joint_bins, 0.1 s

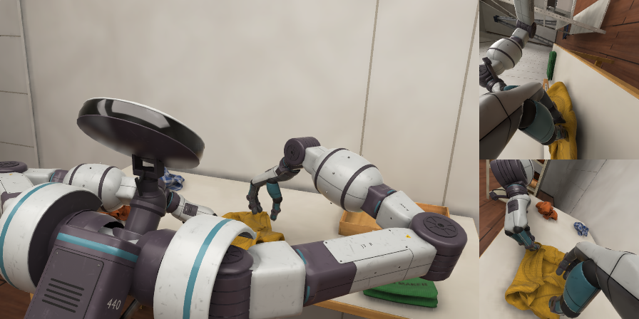R joints 126 49 -74 111 98 -67 -8, 699 -74 922, 0 -1 -100, 34 94 -1, 49, tips 21 23 153, 30 93 154, 6 93 155. L joints 122 64 -88 143 43 -42 -4, 620 75 855, 72 -5 -70, -3 99 -10, 0, tips 21 -43 155, 29 -63 155, 5 -63 155. Torso joints 235. Base. Camera -501 -500 1487, 88 38 -30, 40 -91 3

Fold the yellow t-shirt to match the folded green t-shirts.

129 124 124 125 129 131 125 106 128 128 128 128 128 128 128 128 128 129 128 128 128 130 127 128 0 128 128 128 128 128 128 128 128 128 127 128 128 128
